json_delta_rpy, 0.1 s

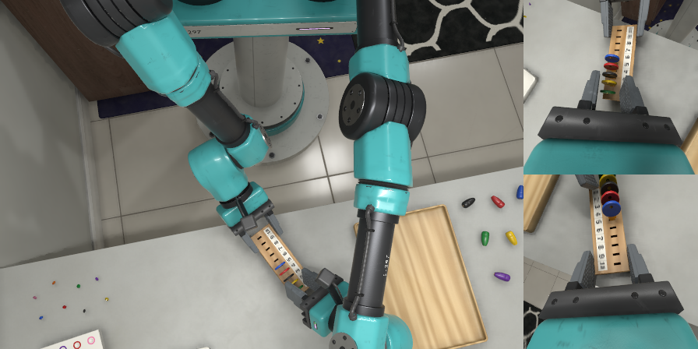R 649 -16 32, 67 47 -58, 58 -82 0, 50. L 749 50 66, -51 -63 -58, -55 76 -34, 34. Camera 774 -25 1007, -25 1 -97, 3 100 0

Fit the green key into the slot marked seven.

{"right": {"grip": 0.42}, "left": {"grip": 0.21}}
